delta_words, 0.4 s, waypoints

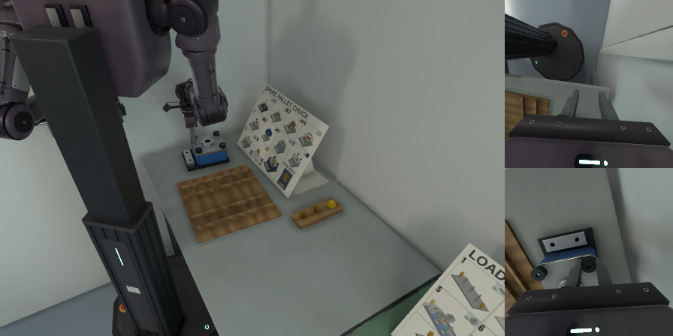R -267 750 1197, 1 100 0, -23 1 97, 25. L -513 650 1057, 0 100 0, -52 0 85, 37. Base. Camera 1590, -1 61 79, 100 2 0

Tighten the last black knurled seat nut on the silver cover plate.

R left 1 up 1 near 1 cw 14 open 12 L right 0 B500500500
